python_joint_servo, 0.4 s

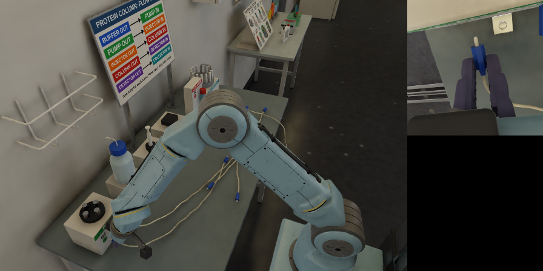R joints -8 40 18 106 -54 21 59, 605 190 58, 38 9 -92, 1 -100 -9, 12. Torso joints 527. Base. Camera 192 491 821, 31 -70 -64, -92 -39 -2
arm.servo_j([-0.134, 0.705, 0.305, 1.848, -0.951, 0.362, 1.036])
arm.gripper.move(0.012)
torso.move(0.527)
base.move(0.000, 0.000, 0.000)

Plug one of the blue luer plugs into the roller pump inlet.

arm.servo_j([-0.135, 0.729, 0.319, 1.804, -0.944, 0.391, 1.010])
arm.gripper.move(0.000)
